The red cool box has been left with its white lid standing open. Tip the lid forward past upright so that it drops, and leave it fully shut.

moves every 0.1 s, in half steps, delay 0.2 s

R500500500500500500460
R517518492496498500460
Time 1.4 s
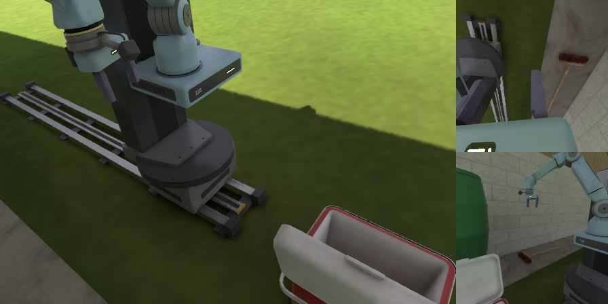C539 R442568377509599494469497405072e438484454

R540544478491492499460
R560566469487488499460
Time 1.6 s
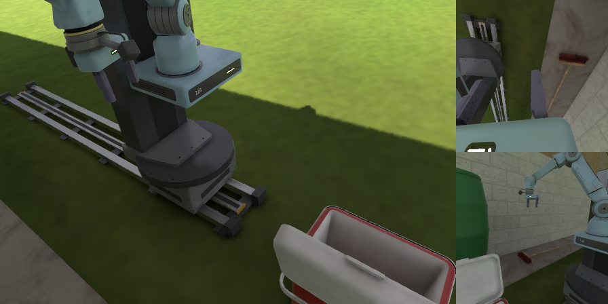C539 R445571375509599492470495405056e439484453

R566572466485488498460
R569574465483486497465
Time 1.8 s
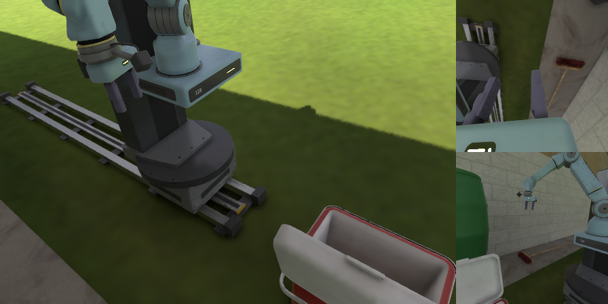C539 R452579372510599487475490404029e440486449

R570578464482486498500
R571578462481486500500
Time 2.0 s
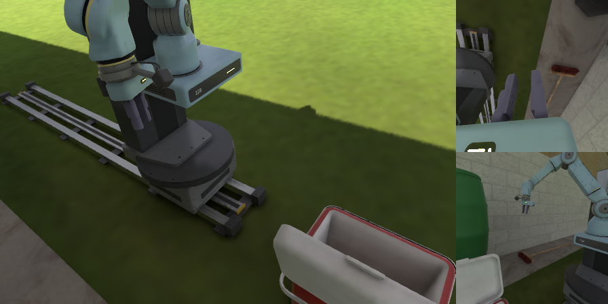C539 R457585369512598483478486403007e442490445

R574576461481486500500
R570574464481488500500
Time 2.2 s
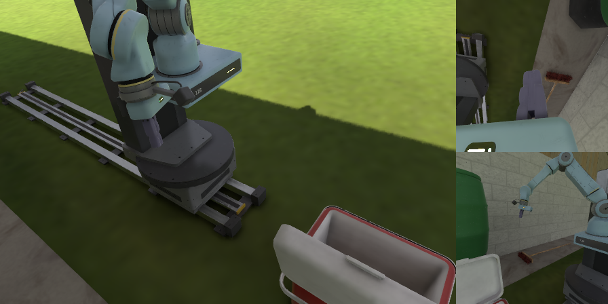C539 R467595364513596476485478404000e446494439

R571578462481488500500
R571576462481486500500
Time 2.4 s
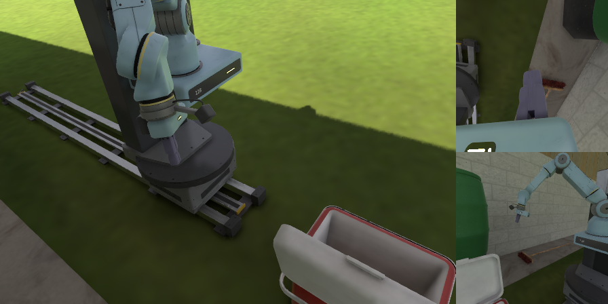C539 R475604360514594470489471405000e450499434

R571576462481486500500
R563568467483488501500
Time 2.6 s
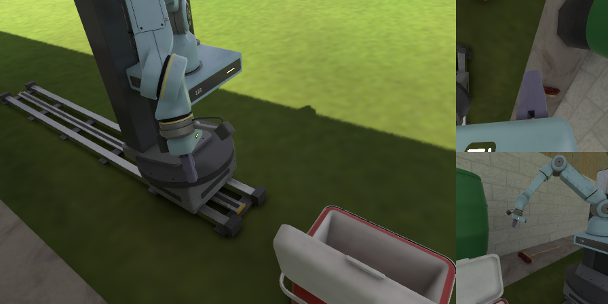C539 R480610356515593466493467406000e455505429

R557560470485490502500
R536540480490494501500
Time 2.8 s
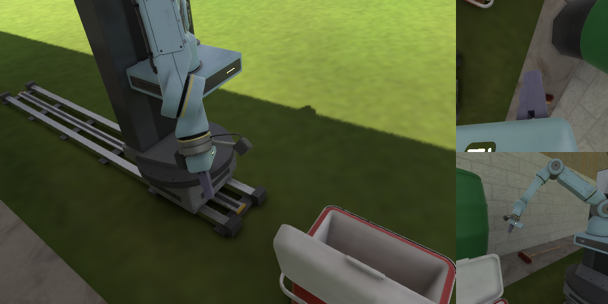C539 R488618353517591461497461408000e461512425

R515518491
hold
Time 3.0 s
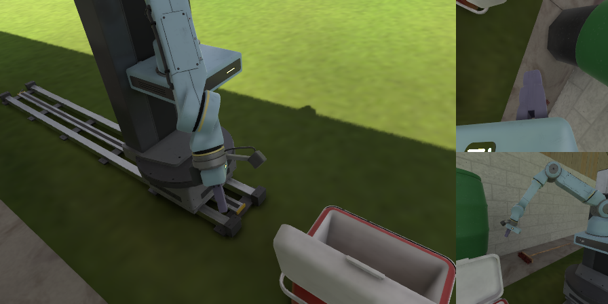C539 R492623350517589458500457410000e465516423

hold
R503498499
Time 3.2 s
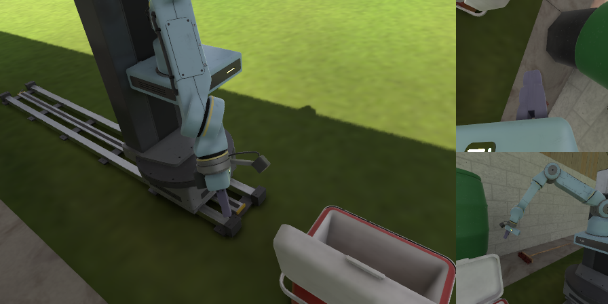C539 R492623350517589458500457410000e465517422

R524500489
R549504479
R568514474
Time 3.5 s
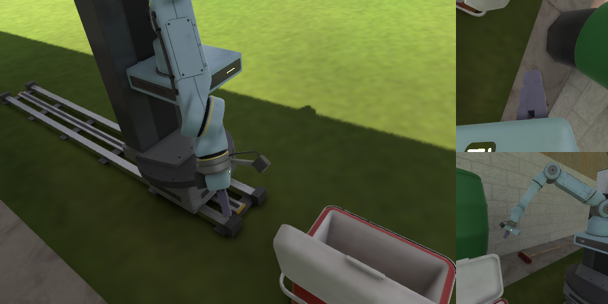C539 R493623349517589457499457410000e467517422

R575524471499500502500e554548489
R567542471e548560483
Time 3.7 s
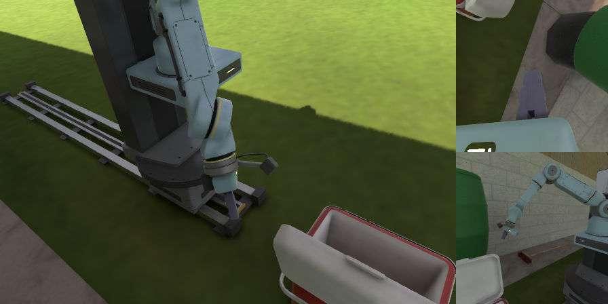C539 R499623347518589458499457410000e472521421

R552554474e539566482
R532556475e528564482
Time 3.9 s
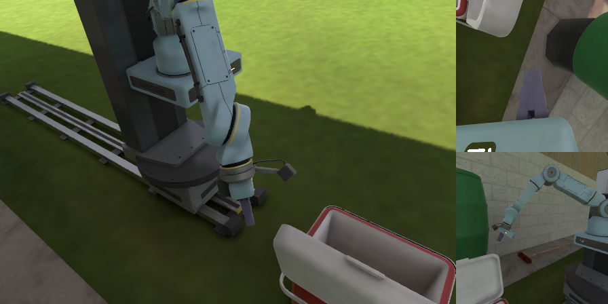C539 R508627344517589457500457410000e478527420

R518552478
R510542480
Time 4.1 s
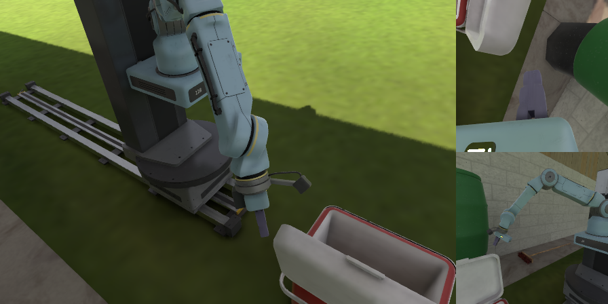C539 R513633341517589457500457410000e481534418

R510538485
R511530493
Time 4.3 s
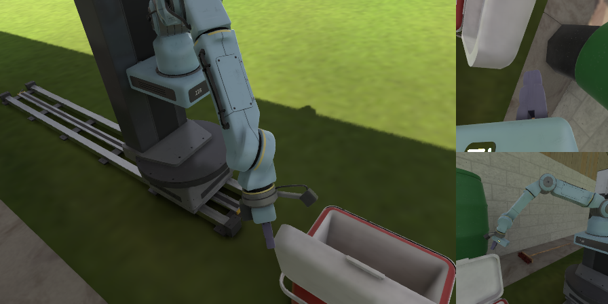C539 R514638339517589457500457410000e482540416

R518522502
R520506513
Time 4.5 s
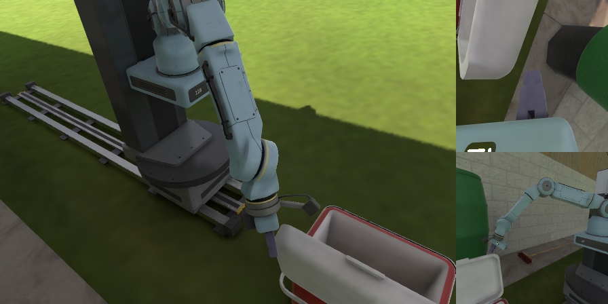C539 R516643337517589457500457410000e483544415

R521492520
R522484528
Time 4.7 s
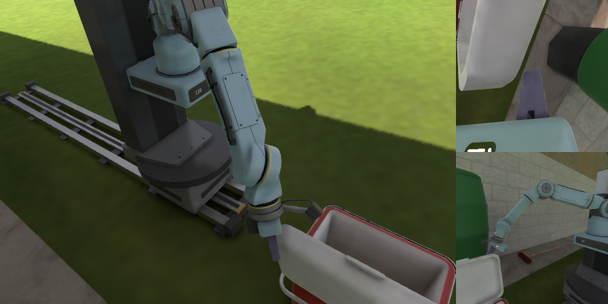C539 R518644338517589457500457410000e485544416

R526484533
R535484543
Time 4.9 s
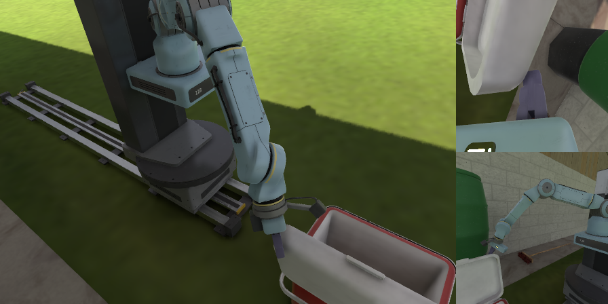C539 R520643340517589457500457410000e487542418

R543482553
R547486560
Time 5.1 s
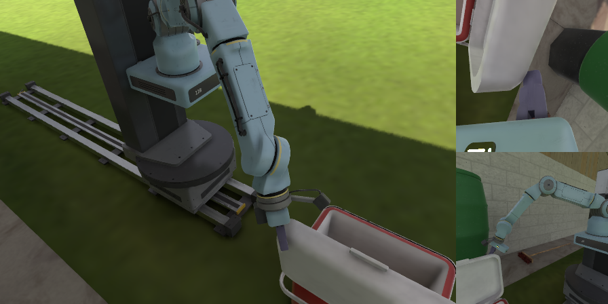C539 R524640345517589457500456410000e491538420

R548490563
R550494564
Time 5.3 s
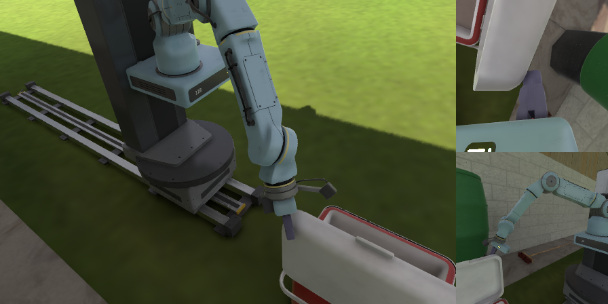C539 R529639352517589457500457410000e496534424

R550498564
R551504565
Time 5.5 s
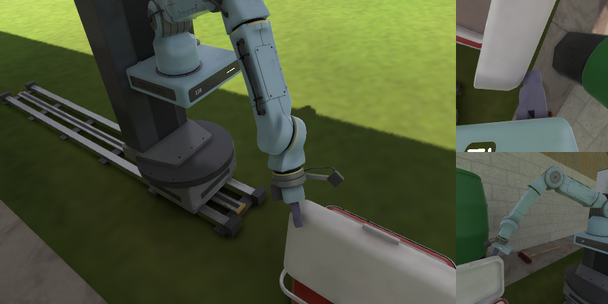C539 R534638358517589457500457410000e502532429

R547508560
R543512555
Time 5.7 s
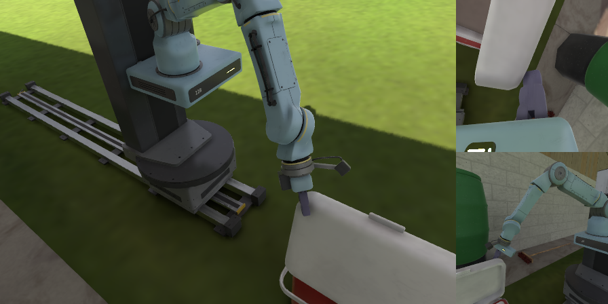C539 R540638366517589457500457410000e507530434

R535512543
R518508523
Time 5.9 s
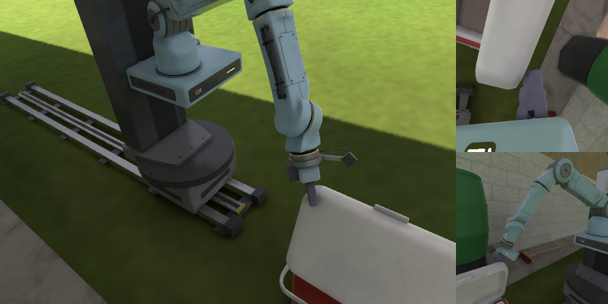C539 R545640372517589457500457410000e513530438

R506502509
hold
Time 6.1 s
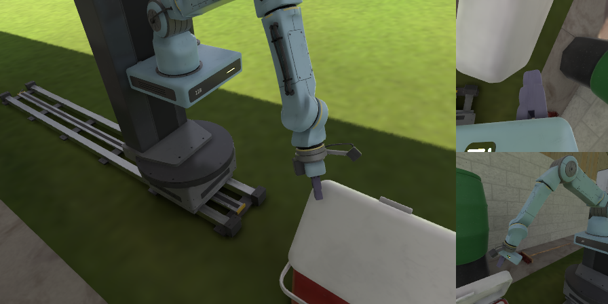C539 R547641375517589457500457410000e515530440

R500500500
R498496503500500500540
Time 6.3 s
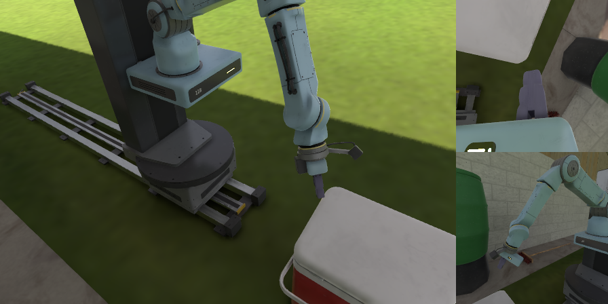C539 R547640375517589457500457410000e515530441

R487478518500500500540
R474456533498500499540
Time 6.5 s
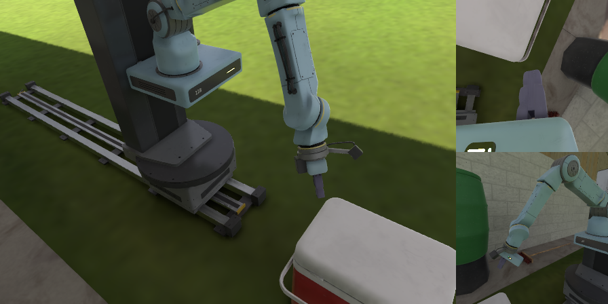C539 R547640375517589457500457410000e515530441

R464446550500500500540
R458446559500500500540
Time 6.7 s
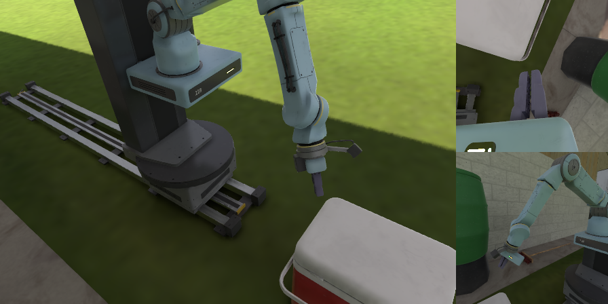C539 R544636379517589457500456410022e514524443

R455450561500500500536
R453456560
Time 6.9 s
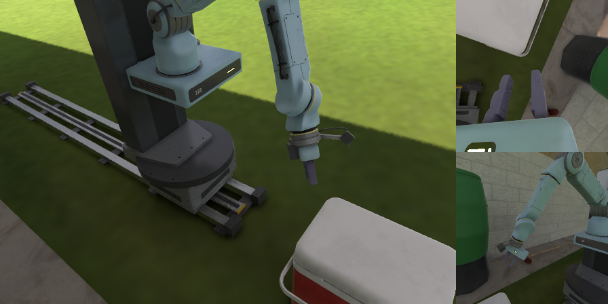C539 R540630385518589457500456410051e512516447

R458466556
R467478545
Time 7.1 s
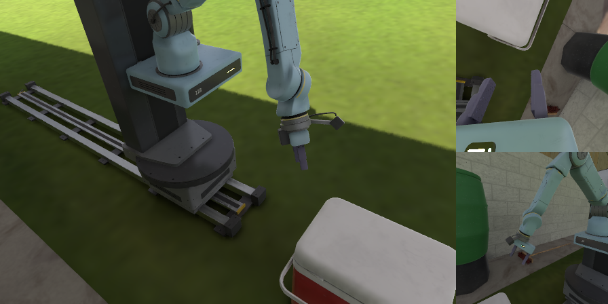C539 R536626390518589457500456410071e509509451

R480490528
hold
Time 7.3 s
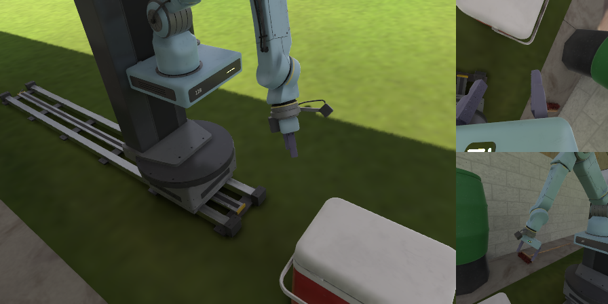C539 R531623396518589457500456410072e507505454

R500500500
hold
